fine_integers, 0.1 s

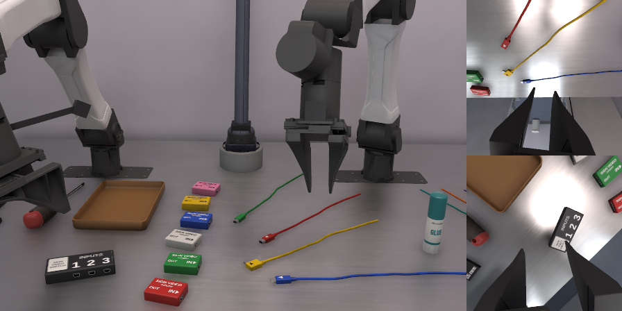R 423 -261 96, -7 21 -98, 59 79 13, 62. L 374 135 109, 40 -3 -92, 23 97 6, 28. Camera 1056 42 396, -94 -5 -33, -6 100 0
42330,-26121,9609,-9298,-28501,-2727,6200,37433,13509,10928,3354,27117,202,2807

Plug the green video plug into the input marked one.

43348,-25483,9158,-11526,-27053,-3254,6200,34880,9291,9898,4154,25918,-420,2808
